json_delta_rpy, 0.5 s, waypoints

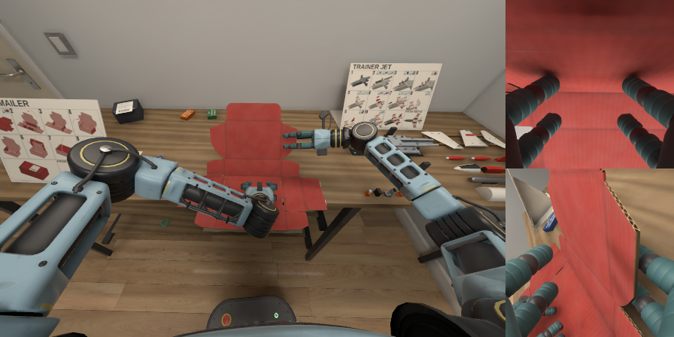R 595 -171 955, 36 87 -33, 64 -48 -60, 58, tips 19 -37 131, 19 37 131, -19 39 131, -19 -37 131. L 473 -50 850, 79 -7 -61, 9 100 -1, 50, tips 18 34 131, 19 -32 131, -19 -33 131, -19 33 131. Base. Head -4 48. Camera 129 -6 1341, 67 -4 -74, -7 -100 0

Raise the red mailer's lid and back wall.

{"right": {"position": {"x": -78.4, "y": 2.0, "z": 12.7}, "rotation": {"roll": -16.4, "pitch": -22.5, "yaw": 19.6}, "thumb": {"thumb_x": 0.0, "thumb_y": -0.2, "thumb_z": 0.0}, "index": {"index_x": 0.0, "index_y": 0.4, "index_z": 0.0}, "middle": {"middle_x": 0.0, "middle_y": -7.4, "middle_z": -0.1}, "ring": {"ring_x": 0.0, "ring_y": -0.3, "ring_z": 0.0}}, "left": {"position": {"x": 1.6, "y": 0.4, "z": -9.3}, "rotation": {"roll": 0.4, "pitch": 0.4, "yaw": -0.2}, "grip": 0.45, "thumb": {"thumb_x": 2.1, "thumb_y": -2.2, "thumb_z": 0.3}, "index": {"index_x": 0.0, "index_y": -4.1, "index_z": 1.4}, "middle": {"middle_x": 0.0, "middle_y": 0.4, "middle_z": 0.3}, "ring": {"ring_x": 0.0, "ring_y": -0.5, "ring_z": 0.6}}, "base": {"forward": -0.1, "left": -0.1, "turn_left": 0.0}}
